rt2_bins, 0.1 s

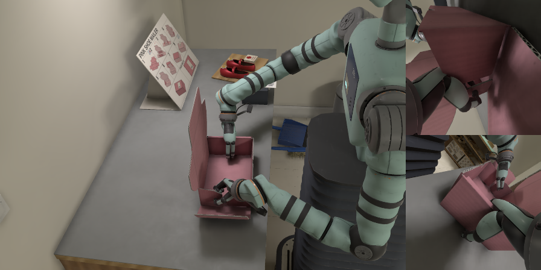R 417 -90 17, 1 -1 -100, -7 100 -1, 31, tips 12 18 105, 18 61 106, 3 61 105. L 441 154 38, 74 21 -64, -25 97 2, 0, tips 13 -28 91, 16 -42 91, 5 -38 53. Base. Camera 255 884 937, 20 -74 -64, -98 -19 -8

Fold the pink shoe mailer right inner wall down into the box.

0 128 128 130 128 128 128 160 128 128 128 128 128 128 128 128 128 128 128 128 128 128 128 253 128 128 128 128 128 128 128 128 128 128 128 128
